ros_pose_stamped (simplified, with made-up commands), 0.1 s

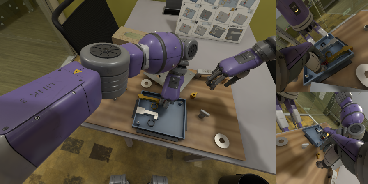R 440 -308 868, 0 0 -100, -11 99 0, 46, tips 15 16 124, 24 77 126, 6 77 125, -10 40 66. L 419 -111 776, 0 0 -100, 96 -27 0, 13, tips 15 -30 125, 24 -59 126, 6 -57 124, -10 -43 56. Base. Head 0 58. Camera 170 0 1246, 53 0 -85, 0 -100 0
right_pose: {position: {x: 0.4396, y: -0.3076, z: 0.8684}, orientation: {x: -0.056, y: 0.998, z: -0.001, w: 0.000}}
right_gripper: {position: 0.0458}
right_thumb: {thumb_x: 0.0151, thumb_y: 0.0164, thumb_z: 0.1241}
right_index: {index_x: 0.0241, index_y: 0.0771, index_z: 0.1256}
right_middle: {middle_x: 0.0064, middle_y: 0.0774, middle_z: 0.1253}
right_ring: {ring_x: -0.0098, ring_y: 0.0403, ring_z: 0.0658}
left_pose: {position: {x: 0.4194, y: -0.1108, z: 0.7763}, orientation: {x: -0.798, y: -0.603, z: 0.000, w: 0.001}}
left_gripper: {position: 0.0127}
left_thumb: {thumb_x: 0.0153, thumb_y: -0.0304, thumb_z: 0.1245}
left_index: {index_x: 0.0242, index_y: -0.0590, index_z: 0.1261}
left_middle: {middle_x: 0.0062, middle_y: -0.0573, middle_z: 0.1242}
left_ring: {ring_x: -0.0099, ring_y: -0.0432, ring_z: 0.0561}
base: {forward: 0.0000, left: 0.0000, turn_left: 0.000}
head: {pan: 0.002, tilt: 1.011}

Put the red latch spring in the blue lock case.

right_pose: {position: {x: 0.4396, y: -0.3074, z: 0.8687}, orientation: {x: -0.057, y: 0.998, z: 0.000, w: 0.000}}
right_gripper: {position: 0.0457}
right_thumb: {thumb_x: 0.0149, thumb_y: 0.0164, thumb_z: 0.1242}
right_middle: {middle_x: 0.0065, middle_y: 0.0772, middle_z: 0.1253}
right_ring: {ring_x: -0.0098, ring_y: 0.0403, ring_z: 0.0659}
left_pose: {position: {x: 0.4194, y: -0.1108, z: 0.7753}, orientation: {x: -0.798, y: -0.603, z: 0.000, w: 0.001}}
left_gripper: {position: 0.0192}
left_thumb: {thumb_x: 0.0153, thumb_y: -0.0274, thumb_z: 0.1245}
left_index: {index_x: 0.0242, index_y: -0.0630, index_z: 0.1261}
left_middle: {middle_x: 0.0072, middle_y: -0.0623, middle_z: 0.1252}
left_ring: {ring_x: -0.0099, ring_y: -0.0433, ring_z: 0.0561}
base: {forward: 0.0001, left: 0.0000, turn_left: 0.000}
